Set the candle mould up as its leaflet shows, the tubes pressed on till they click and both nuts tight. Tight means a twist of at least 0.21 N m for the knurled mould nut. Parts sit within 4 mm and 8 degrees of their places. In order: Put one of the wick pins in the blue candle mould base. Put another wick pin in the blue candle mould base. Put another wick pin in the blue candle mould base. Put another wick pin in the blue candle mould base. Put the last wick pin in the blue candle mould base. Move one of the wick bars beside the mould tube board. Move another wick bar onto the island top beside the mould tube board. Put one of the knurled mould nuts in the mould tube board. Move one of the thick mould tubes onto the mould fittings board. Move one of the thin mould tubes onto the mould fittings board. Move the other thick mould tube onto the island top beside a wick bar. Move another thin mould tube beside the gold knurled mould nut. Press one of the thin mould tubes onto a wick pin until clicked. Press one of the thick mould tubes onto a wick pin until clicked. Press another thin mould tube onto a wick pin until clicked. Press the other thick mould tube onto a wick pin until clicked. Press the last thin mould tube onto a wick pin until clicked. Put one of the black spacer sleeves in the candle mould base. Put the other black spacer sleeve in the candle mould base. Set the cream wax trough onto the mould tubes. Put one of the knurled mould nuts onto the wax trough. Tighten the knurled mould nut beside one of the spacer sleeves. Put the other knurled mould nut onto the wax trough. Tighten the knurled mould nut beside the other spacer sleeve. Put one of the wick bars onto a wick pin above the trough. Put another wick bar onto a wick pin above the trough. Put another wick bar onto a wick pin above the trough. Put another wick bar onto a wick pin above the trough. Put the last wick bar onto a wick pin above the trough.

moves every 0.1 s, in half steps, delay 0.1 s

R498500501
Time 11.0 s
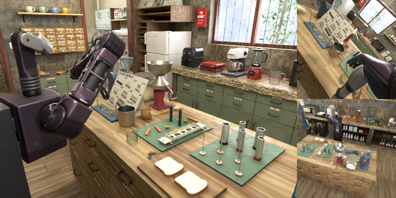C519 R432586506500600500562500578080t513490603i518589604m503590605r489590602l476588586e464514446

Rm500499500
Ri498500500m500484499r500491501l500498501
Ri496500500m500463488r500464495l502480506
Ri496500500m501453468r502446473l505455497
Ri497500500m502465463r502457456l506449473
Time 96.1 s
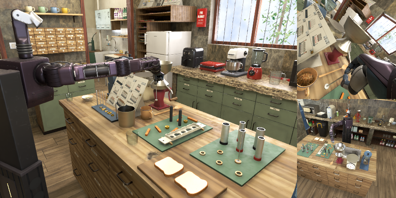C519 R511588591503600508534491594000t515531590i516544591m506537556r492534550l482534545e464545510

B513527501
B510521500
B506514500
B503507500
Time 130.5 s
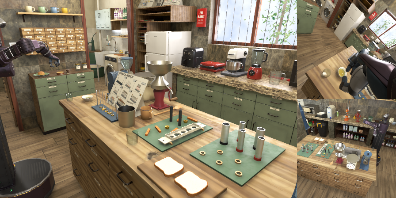C519 R308575674500600500565500576006t515526590i515553592m505536562r491533555l482533550e302525590

B499547437
B500551432
B500554428
B501556424
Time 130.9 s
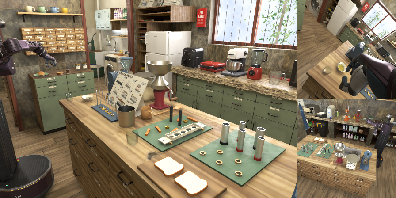C519 R302574672500600500578500562006t515526590i515553592m505536562r491533555l482533550e281525590

B501558422
B501561419
B501562418
B501564414
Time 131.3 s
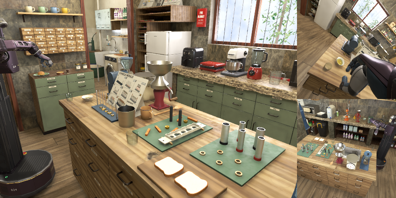C519 R293574671501600500590500543006t515526590i515553592m505536562r491533555l482533550e254525596

B501563414
B501564414
B502564414
B502564415
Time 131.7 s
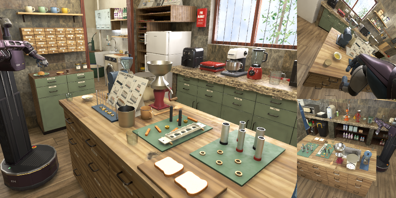C519 R284574672501600500598499518006t515526590i515553592m505536562r491533555l482533550e227525609

B501562416
B501561417
B501559421
B500557424
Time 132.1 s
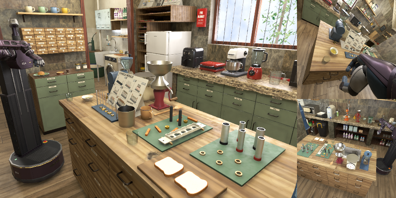C519 R275574675500600500600500493006t515526590i515553592m505536562r491533555l482533550e204525629

B500555427
B500552430
B500547436
B500543442
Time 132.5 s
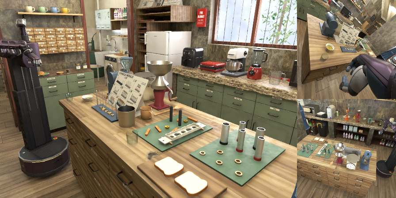C519 R269574680500600499596500472006t515526590i515553592m505536562r491533555l482533550e189525650

B500540447
B500536451
B499531457
B499527464
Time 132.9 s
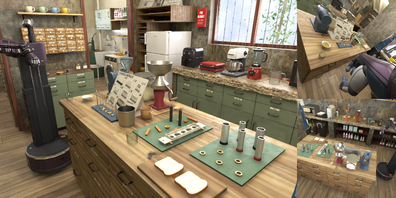C519 R265575684500600500590500457006t515526590i515553592m505536562r491533555l482533550e181525667

B499522471
B500517477
B500512484
B500507491
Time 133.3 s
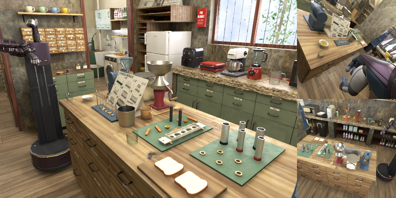C519 R263574687500600499586500448006t515526590i515553592m505536562r491533555l482533550e178525678

hold
B500504500
B500510501
B500517500
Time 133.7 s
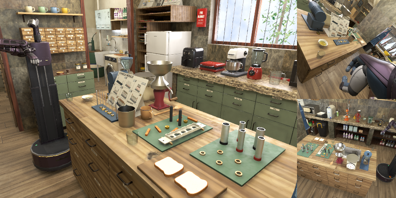C519 R262575687500600500585500447006t515526590i515553592m505536562r491533555l482533550e178525680

B500522500
B500528500
B500533501
B499538500
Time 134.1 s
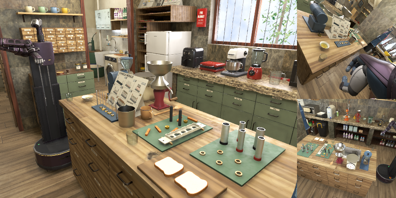C519 R270574693500600499585500447006t515526590i515553592m505536562r491533555l482533550e186524685

B499544500
B500548500
B500553501
B500556501
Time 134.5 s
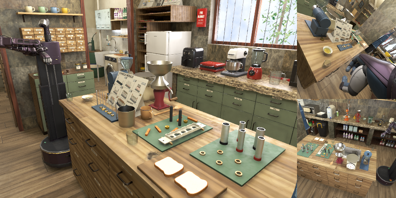C519 R284575704500600500585500447006t515526590i515553592m505536562r491533555l482533550e200525696

B500560500
B500563500
B500567500
B500570500
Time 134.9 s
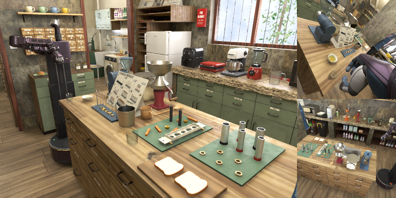C519 R304575719500600500585500447006t515526590i515553592m505536562r491533555l482533550e220525712

B500571500
B500573501
B500574501
B500575500
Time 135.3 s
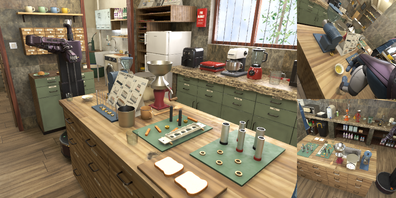C519 R329575739500600499585500447006t515526590i515553592m505536562r491533555l482533550e244525731

B500574500
B500575500
B500574501
B500573501
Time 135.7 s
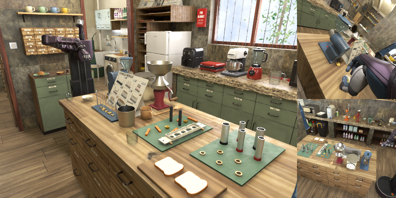C519 R354575758500600500585500447006t515526590i515553592m505536562r491533555l482533550e270525750

B500572500
B500571500
B500569500
B500566501
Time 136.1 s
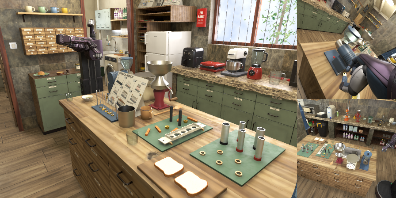C519 R378575777500600500585500448006t515526590i515553592m505536562r491533555l482533550e294525769

B500562501
B500558500
B500554500
B500550500
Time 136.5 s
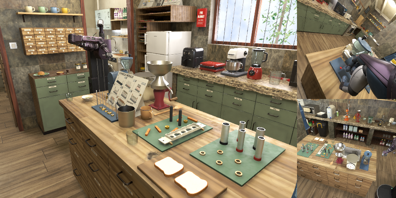C519 R400575794500600499585500448006t515526590i515553592m505536562r491533555l482533550e315525786

B500545500
B500541500
B500535500
B500530500
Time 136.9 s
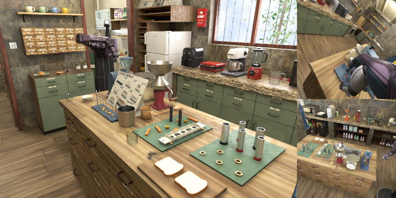C519 R416575806500600499585500448006t515526590i515553592m505536562r491533555l482533550e331525798

B500525500
B500519501
B500513501
B500507500
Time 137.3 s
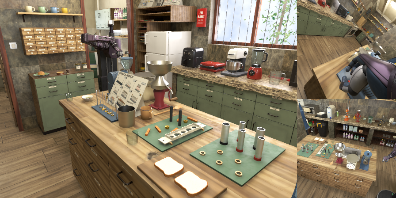C519 R424575813500600499585500448006t515526590i515553592m505536562r491533555l482533550e339525805

B500504497
B500508490
B500516480
B500525468
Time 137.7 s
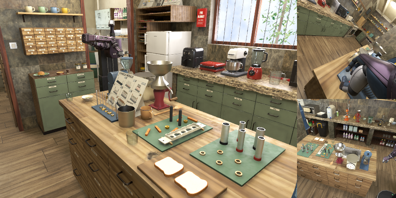C519 R425575814500600500585500447006t515526590i515553592m505536562r491533555l482533550e341525807

B501534457
B502543446
B502549438
B502553432
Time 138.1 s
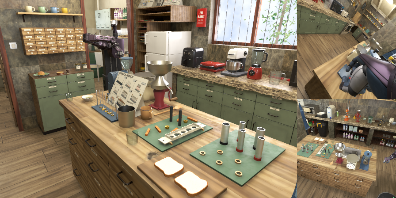C519 R424574818500600499578500437006t515526590i515553592m505536562r491533555l482533550e340524821

B503558426
B504562422
B504563420
B504562420
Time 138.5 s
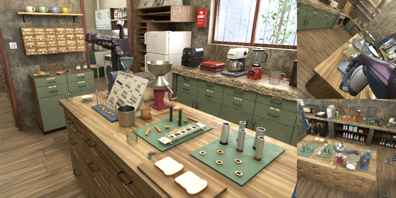C519 R423574825500600499562500422006t515526590i515553592m505536562r491533555l482533550e341525846

B504561421
B503558426
B503555431
B502549438
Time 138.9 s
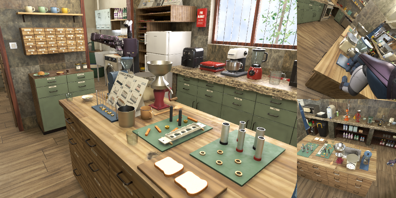C519 R423574833500600499542500409006t515526590i515553592m505536562r491533555l482533550e348525873

B502543445
B501535455
B501527466
B500518477
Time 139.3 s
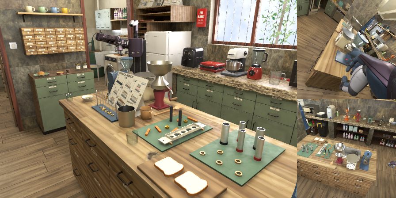C519 R425574838500600499527500404006t515526590i515553592m505536562r491533555l482533550e357525890

B500509489
B500506493
B500511487
B501521475
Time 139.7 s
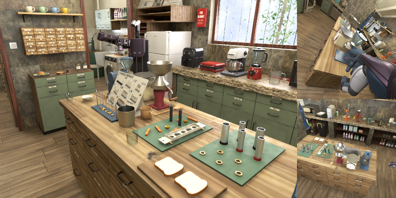C519 R426575839500600500522500403006t515526590i515553592m505536562r491533555l482533550e360525894

B501532463
B502542452
B503550442
B505556434
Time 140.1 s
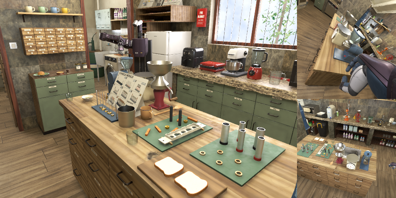C519 R428575842500600500512500401006t515526590i515553592m505536562r491533555l482533550e369524902

B505562428
B505565424
B506567421
B506566422
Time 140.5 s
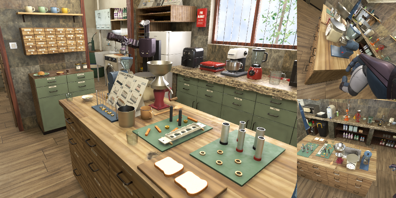C519 R434575847500600500491500400006t515526590i515553592m505536562r491533555l482533550e389525918

B506564424
B505562427
B504556434
B503550442
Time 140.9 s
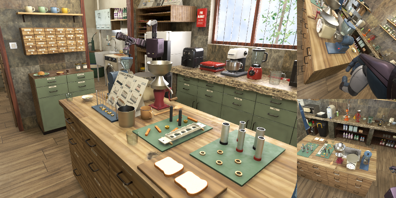C519 R441574850499600500469500405006t515526590i515553592m505536562r491533555l482533550e413525930

B503542451
B502533462
B501523473
B500513485
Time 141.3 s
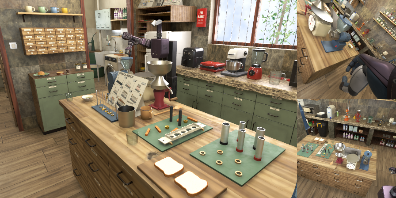C519 R446574850499600500455500411006t515526590i515553592m505536562r491533555l482533550e430525935

hold
B500503500
B501507501
B501513500
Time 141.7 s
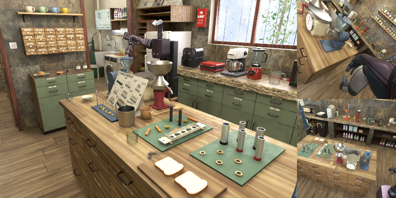C519 R446575851500600500453500412006t515526590i515553592m505536562r491533555l482533550e434525935

B501518500
B502522500
B502526500
B502530500
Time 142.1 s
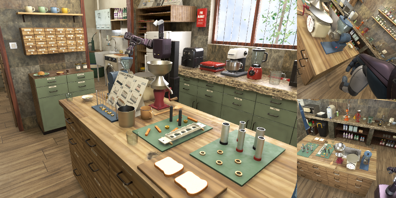C519 R451574845499600500453500412006t515526590i515553592m505536562r491533555l482533550e438525928

B502533500
B503537500
B503542501
B504546501
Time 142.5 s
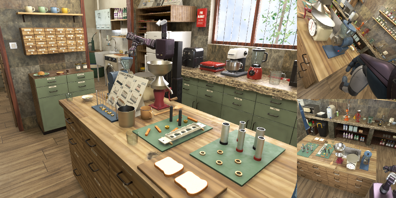C519 R459575834500600500453500412006t515526590i515553592m505536562r491533555l482533550e446525918

B504549500
B504552500
B504555500
B504559500
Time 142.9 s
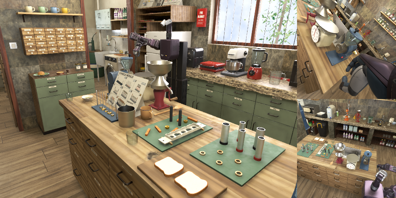C519 R472575817500600500453500412006t515526590i515553592m505536562r491533555l482533550e459525901

B504561500
B505563500
B505566500
B505569501
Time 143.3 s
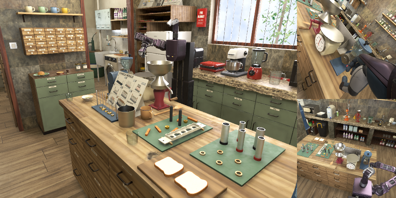C519 R488574797499600500453500412006t515526590i515553592m505536562r491533555l482533550e474525880

B505570501
B505572500
B505574500
B506575500
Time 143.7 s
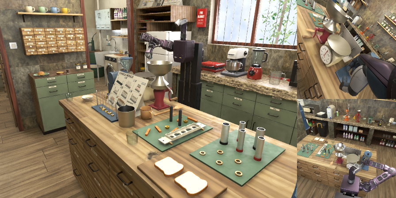C519 R506575773500600500453500412006t515526590i515553592m505536562r491533555l482533550e493525856

B506575500
B506576500
B505577501
B505577501
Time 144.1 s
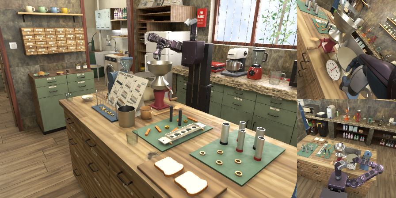C519 R525575747500600500453500412006t515526590i515553592m505536562r491533555l482533550e512525831

B506576500
B506578500
B506577500
B505576500
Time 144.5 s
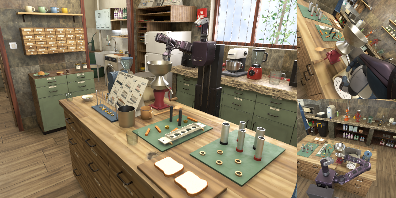C519 R546575721500600500453500412006t515526590i515553592m505536562r491533555l482533550e532525805

B505575500
B505573501
B506572501
B505570500
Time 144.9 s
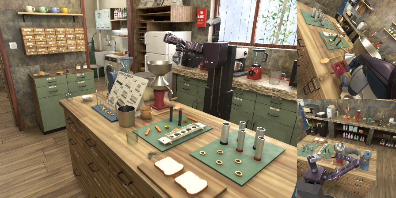C519 R566575695499600500453500412006t515526590i515553592m505536562r491533555l482533550e552525779

B505567500
B505564500
B505563500
B504560500
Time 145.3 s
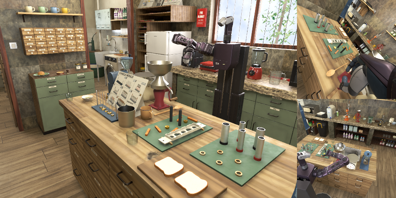C519 R583575672500600500453500412006t515526590i515553592m505536562r491533555l482533550e570525756

B504558500
B504554500
B504552500
B504548501
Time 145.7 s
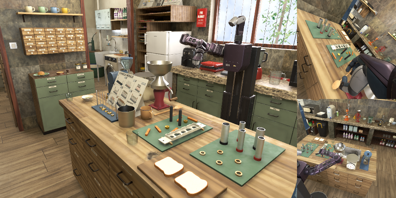C519 R599575652499600500453500412006t515526590i515553592m505536562r491533555l482533550e585525736

B503545501
B503541500
B503537500
B502532500
